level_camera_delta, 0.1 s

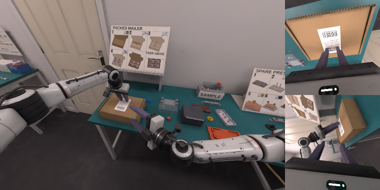R -48 382 318, -64 20 74, -9 94 -33, 64. L -126 469 520, 9 94 32, -96 0 27, 32. Base. Head 0 39. Camera 564, 0 64 77, 100 0 0

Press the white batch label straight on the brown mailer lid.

R500500500 L496496485500500500500 B500500500
